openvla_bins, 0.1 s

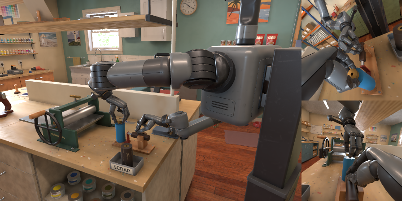R -63 151 959, -72 69 8, -59 -66 46, 0, tips 16 41 123, 24 50 125, 6 50 124, -13 41 62. L -164 103 993, 1 95 30, -100 2 -1, 23, tips 17 -25 124, 25 -66 125, 6 -65 124, -14 -43 56. Base. Camera 529, -1 -96 -29

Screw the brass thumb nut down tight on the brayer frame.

128 128 128 128 128 128 0 128 128 128 128 128 128 128 128 128 128 128 128 128 128 128 128 146 133 59 128 131 128 128 126 128 128 126 128 128 128 128 128 128 128
